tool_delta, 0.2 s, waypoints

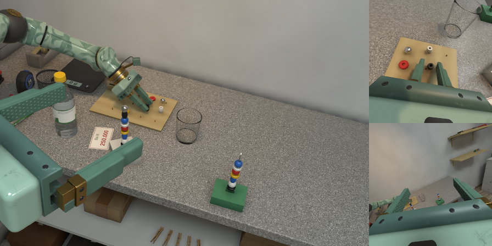R -72 252 290, 63 7 77, 77 3 -63, 110. L -48 768 994, 73 64 -24, -31 0 -95, 30. Base. Camera 1699, 7 64 76, 99 -11 0

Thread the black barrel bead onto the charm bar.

R500500500 L500501500500501500500 B500500500
